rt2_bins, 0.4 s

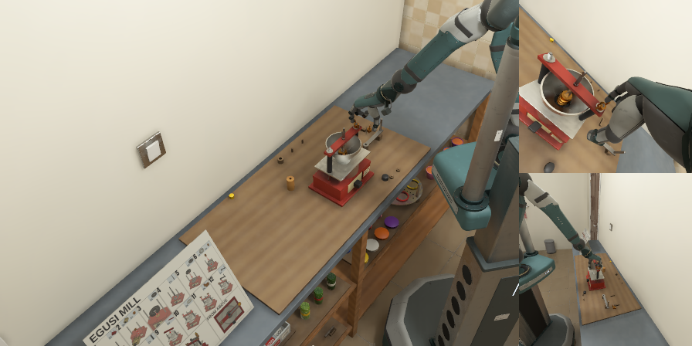R 382 332 246, 0 0 -100, 72 69 0, 44, tips 16 8 124, 16 90 125, 6 44 74. Base. Camera -890 778 1378, 70 -4 -71, -14 -99 -8

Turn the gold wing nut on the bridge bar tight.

0 126 117 128 128 128 124 141 128 128 128 127 126 128 128 128 128 128 128 128
